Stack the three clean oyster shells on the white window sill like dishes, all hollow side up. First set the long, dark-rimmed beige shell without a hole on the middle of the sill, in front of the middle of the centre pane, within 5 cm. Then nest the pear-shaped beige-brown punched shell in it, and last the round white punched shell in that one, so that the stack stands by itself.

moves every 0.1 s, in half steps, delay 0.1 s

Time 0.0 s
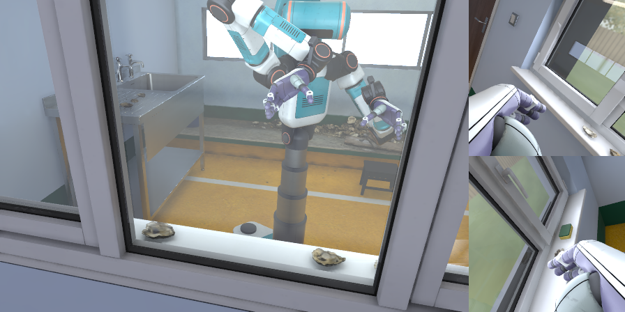C525 R537562473502542409404526510093t515490622i521603619m504605623r487605619l472601598e496501538 L621593517440540430424501565093t515510622i521397619m504395623r487394619l472399598e667632614

hold
Rm500499500
Ri498500500m500485501r500493502l500498501
Ri496500500m500461494r500464501l501481507
Ri495500500m501442477r501442485l504457503
Rm502448465r503438464l509439482
Rm502469470r504460461l509450468
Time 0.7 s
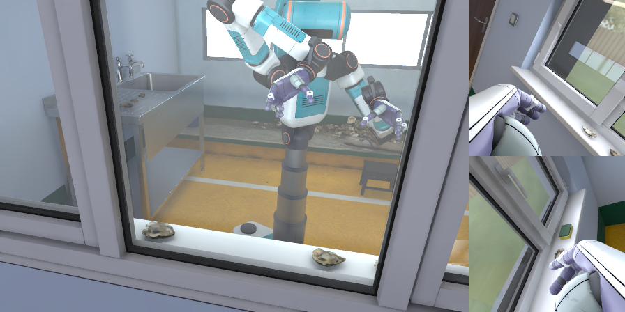C525 R537562473502542409404526510075t515490622i517603619m505557612r487560616l474572605e496501538 L621593517440540430424501565093t515510622i521397619m504395623r487394619l472399598e667632614

Ri499500500m501488483r503482471l507473470
Rm501496493r501495487l503492483
hold
hold
R503504499503498499500r500500498l501500498
R508510497507494499500l501500499e493512492
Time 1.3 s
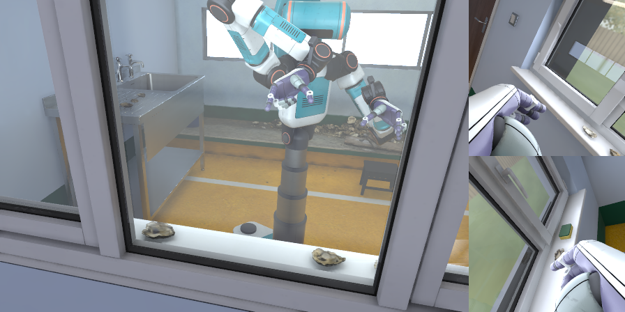C525 R537562473502542409404526510065t515490622i516603619m506536587r491531580l481533572e496501538 L621593517440540430424501565093t515510622i521397619m504395623r487394619l472399598e667632614

R516518495513490497500e487520487
R520526492516486495500e482528482
R525530490519480494500e475534478
R530534490521476495500e472542475 L499498502
R534536490524472492500e468552475
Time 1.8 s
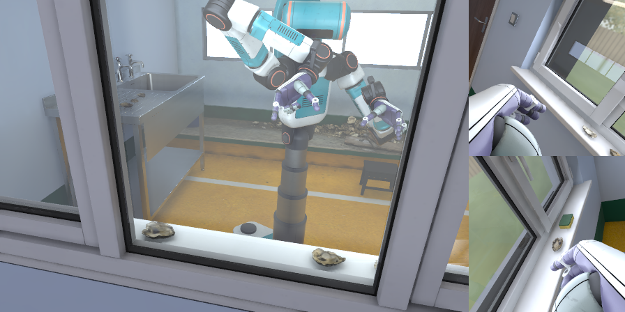C525 R542568471513552416404528503065t515490622i516603619m506536587r491532579l482532571e492507534 L621593517440540430424501565093t515510622i521397619m504395623r487394619l472399598e667632614

R536538491525470490500e463562475
R539538490524466488500e461570476
R537536489524462488500e457578478
R532532489521460486500e454586485
R526528489518460482500e453594492
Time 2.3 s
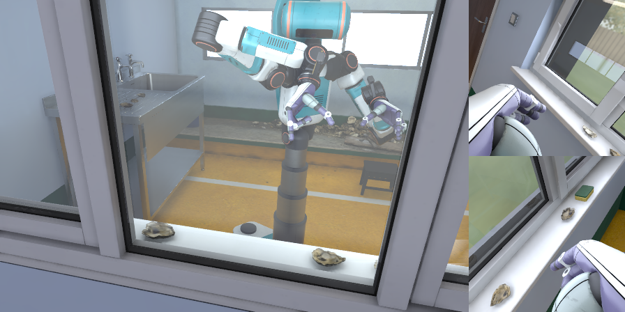C525 R553579469541567438410539482065t515490622i516603619m506536587r491532579l482532571e482524527 L621593517440540430424501565093t515510622i521397619m504395623r487394619l472399598e667632614

R518524487514458482500e451602500
R509518482507460481500e451604509
R495514479502462479500e454608519
R480512477497466479500
R463512475491470482500
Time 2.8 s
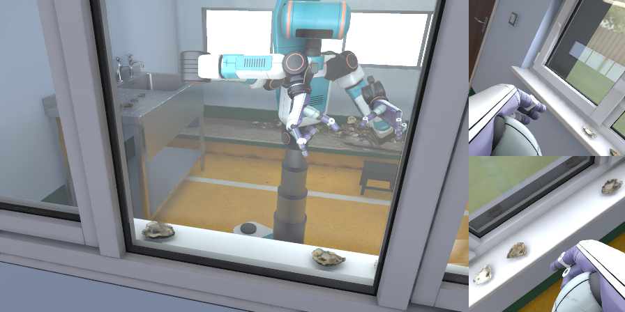C525 R558585465571562467430556456065t515490622i516603619m506536587r491532579l482532571e470551528 L621593517440540430424501565093t515510622i521397619m504395623r487394619l472399598e667632614

R446512473486474484500e460602552
R429514473480478486500e466600563
R409518476478486491500e470592572
R397518482474492494500e475584579
R386524487474496498500e478574588
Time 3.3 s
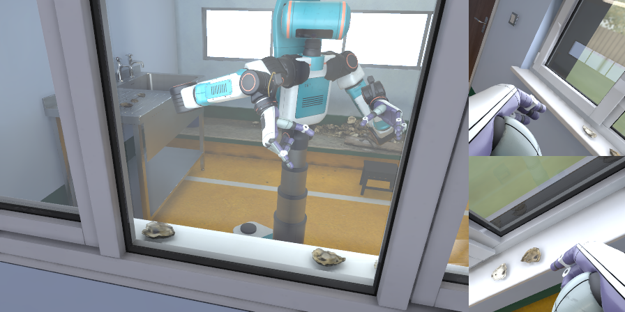C525 R542589458585548477450556434065t515490622i516603619m506536587r491532579l482532571e460579543 L621593517440540430424501565093t515510622i521397619m504395623r487394619l472399598e667632614

R377530494473500504500e486570589
R370532504473504509500e492562590
R368532514476506512500e495548589
R368532523478510516500e499538587
R371532529482512518500e502530584
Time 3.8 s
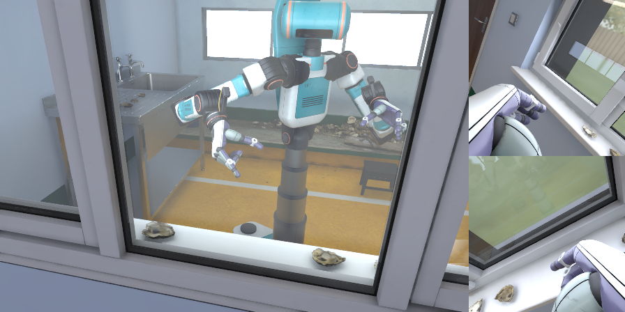C525 R507597458582545465448536423065t515490622i516603619m506536587r491532579l482532571e457596568 L621593517440540430424501565093t515510622i521397619m504395623r487394619l472399598e667632614

R379530535484512519500e506524577
R391526539486512520500e507520571
R403524541490512520500e509516563
R416520538494510517500e509510554
R429516534495508515500e507506544
